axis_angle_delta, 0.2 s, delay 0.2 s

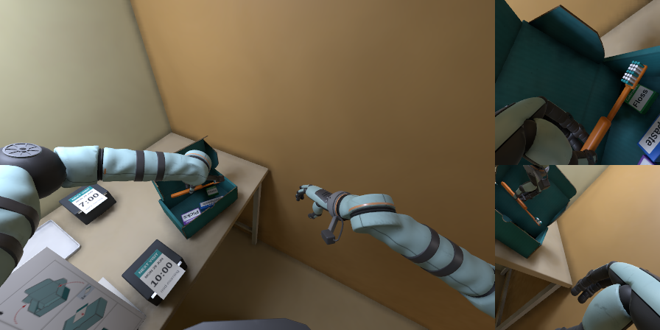R 419 -181 980, 22 9 -97, 89 38 24, 43, tips 12 11 104, 18 67 106, 3 67 106. L 547 183 921, -9 22 -97, -94 -35 1, 8, tips 14 -25 104, 18 -46 106, 4 -46 105. Base. Head -2 40. Camera 112 -3 1441, 72 -3 -69, -3 -100 0

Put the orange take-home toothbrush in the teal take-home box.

right position: 0.0 0.0 0.0; thumb: 0.0 0.0 0.1; index: 0.0 0.0 0.0; middle: 0.0 0.0 0.0
left position: 1.2 1.4 -6.4; rotation: 0.10 -0.66 -0.75 0.6; gripper: 0.0; thumb: 0.1 -1.1 -0.3; index: -0.1 0.6 -0.2; middle: -0.1 0.4 -0.2
base: 0.0 0.0 0.0
